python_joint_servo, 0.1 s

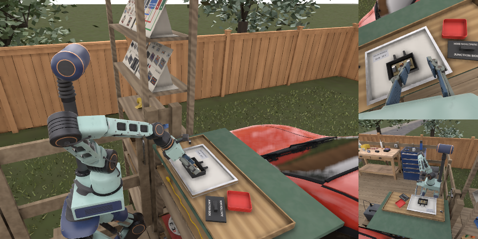R joints -62 -40 -61 143 110 -33 49, 434 -80 964, 63 0 -77, 0 -100 0, 58. Torso joints 244. Camera 119 -931 1678, 25 85 -46, 96 -27 1
arm.servo_j([-1.085, -0.701, -1.063, 2.498, 1.913, -0.577, 0.856])
arm.gripper.move(0.058)
torso.move(0.244)

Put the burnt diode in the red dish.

arm.servo_j([-1.130, -0.694, -0.999, 2.535, 1.944, -0.574, 0.865])
torso.move(0.242)
